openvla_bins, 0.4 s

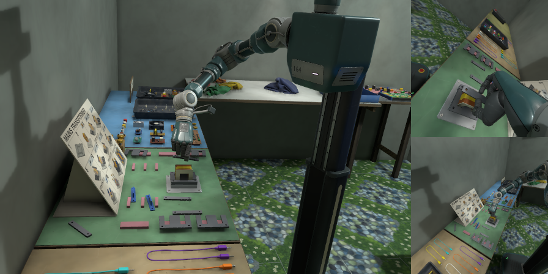R -73 84 1303, -7 93 36, 3 36 -93, 4, tips 18 33 107, 18 59 108, 6 45 63, -11 43 56, -22 42 51. Base. Camera 644, 7 -93 -35

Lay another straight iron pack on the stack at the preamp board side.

123 139 131 128 113 122 0 128 128 128 128 128 128 128 128 128 128 128 128 128 128 128 128 128 128
